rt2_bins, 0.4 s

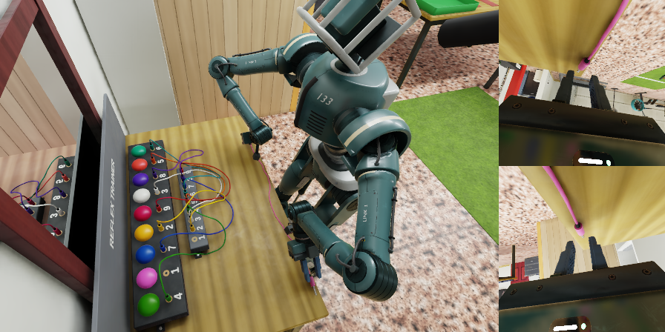R 227 -263 42, 0 -70 -71, 100 -1 1, 25. L 216 376 40, -2 70 -71, -100 -3 0, 28. Base. Camera 511 611 930, -20 -61 -76, -96 29 2

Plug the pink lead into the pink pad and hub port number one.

0 128 128 111 128 130 128 198 128 128 112 130 129 128 191 128 128 128
